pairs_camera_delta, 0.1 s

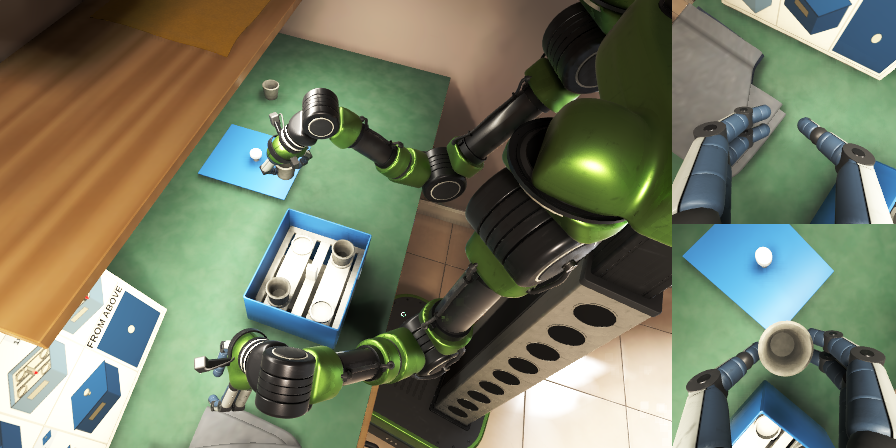R -122 -141 1045, -14 19 97, 87 -44 21, 42, tips 0 -29 145, 12 31 146, -12 28 146. L -202 280 755, -54 57 62, -21 -80 56, 30, tips 0 24 145, 12 -23 147, -12 -23 146. Base. Camera 934, 9 -57 -81

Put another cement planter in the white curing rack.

R: position x=+20 y=+43 z=-49 rotation rx=-0.2 ry=+0.2 rz=-0.1 grip=-15 thumb thumb_x=+0 thumb_y=+16 thumb_z=-4 index index_x=+0 index_y=-15 index_z=-3 middle middle_x=+0 middle_y=-13 middle_z=-3 | L: grip=-1 thumb thumb_x=+0 thumb_y=+0 thumb_z=+0 index index_x=+0 index_y=+0 index_z=+0 middle middle_x=+0 middle_y=+1 middle_z=+0 | base forward=+0 left=+0 turn_left=+0.0
